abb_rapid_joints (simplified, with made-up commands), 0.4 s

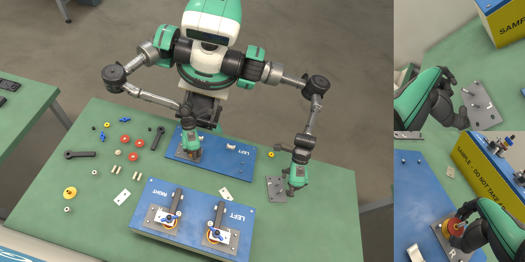R joints 99 29 -93 118 -124 69 -113, 441 60 51, -4 2 -100, 87 50 -2, 36, tips 16 20 124, 24 72 125, 6 70 125, -10 43 56, -22 42 51. L joints 134 97 -120 110 69 -62 34, 492 473 83, 1 -1 -100, -96 -26 -1, 32, tips 16 -15 108, 16 -79 108, 6 -44 74, -10 -41 66, -22 -39 59. Torso joints 204. Base. Camera 912 128 990, -52 -8 -85, -27 96 8
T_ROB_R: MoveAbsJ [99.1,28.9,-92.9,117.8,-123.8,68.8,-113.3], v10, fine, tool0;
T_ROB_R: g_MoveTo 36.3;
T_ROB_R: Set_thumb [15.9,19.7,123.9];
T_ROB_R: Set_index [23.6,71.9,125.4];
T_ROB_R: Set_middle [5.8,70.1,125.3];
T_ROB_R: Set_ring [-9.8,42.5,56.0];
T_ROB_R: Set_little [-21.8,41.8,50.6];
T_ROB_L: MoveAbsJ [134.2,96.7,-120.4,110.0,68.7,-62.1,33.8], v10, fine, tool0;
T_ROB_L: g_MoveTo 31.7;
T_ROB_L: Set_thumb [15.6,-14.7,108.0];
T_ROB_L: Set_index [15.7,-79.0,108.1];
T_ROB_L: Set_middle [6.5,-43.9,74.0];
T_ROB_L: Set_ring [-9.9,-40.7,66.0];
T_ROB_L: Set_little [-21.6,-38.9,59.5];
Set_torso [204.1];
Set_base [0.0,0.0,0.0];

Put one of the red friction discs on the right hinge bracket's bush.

T_ROB_R: MoveAbsJ [98.6,28.7,-94.1,118.8,-127.6,68.9,-111.6], v20, fine, tool0;
T_ROB_R: g_MoveTo 21.5;
T_ROB_R: Set_thumb [16.5,31.3,122.1];
T_ROB_R: Set_index [23.1,65.8,124.3];
T_ROB_R: Set_middle [5.8,65.3,123.8];
T_ROB_R: Set_ring [-9.8,41.9,56.2];
T_ROB_R: Set_little [-21.1,41.0,51.3];
T_ROB_L: g_MoveTo 31.6;
T_ROB_L: Set_index [15.4,-79.6,108.1];
T_ROB_L: Set_middle [6.5,-44.0,73.7];
T_ROB_L: Set_ring [-9.9,-40.9,65.6];
T_ROB_L: Set_little [-21.3,-38.8,59.4];
